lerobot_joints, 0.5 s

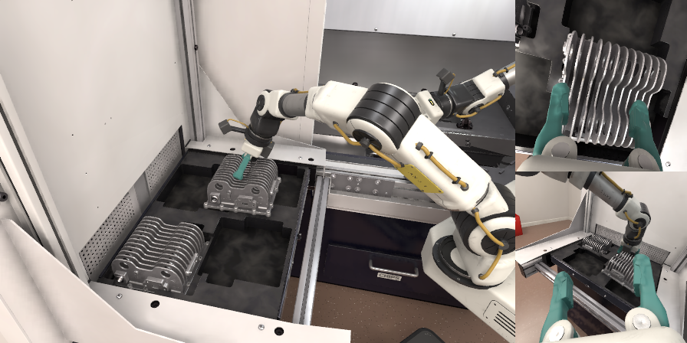R joints 70 35 99 140 103 34 2, 348 102 1157, 22 97 -9, 89 -16 42, 72. L joints 52 46 49 85 121 -53 60, 563 385 998, 27 28 -92, 71 -71 -1, 72. Torso joints 658. Camera -132 776 1564, 68 -43 -59, -53 -85 0
{"right_j1.pos": 70.3, "right_j2.pos": 34.7, "right_j3.pos": 99.2, "right_j4.pos": 139.8, "right_j5.pos": 102.8, "right_j6.pos": 34.0, "right_j7.pos": 2.5, "right_grip.pos": 100, "left_j1.pos": 51.8, "left_j2.pos": 46.0, "left_j3.pos": 49.0, "left_j4.pos": 84.8, "left_j5.pos": 121.4, "left_j6.pos": -52.5, "left_j7.pos": 60.2, "left_grip.pos": 99, "t1.pos": 658.2}

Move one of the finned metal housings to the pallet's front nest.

{"right_j1.pos": 70.4, "right_j2.pos": 34.7, "right_j3.pos": 99.2, "right_j4.pos": 139.9, "right_j5.pos": 102.8, "right_j6.pos": 34.0, "right_j7.pos": 2.4, "right_grip.pos": 100, "left_j1.pos": 51.2, "left_j2.pos": 48.0, "left_j3.pos": 47.7, "left_j4.pos": 85.6, "left_j5.pos": 120.3, "left_j6.pos": -50.8, "left_j7.pos": 61.4, "left_grip.pos": 100, "t1.pos": 658.3}
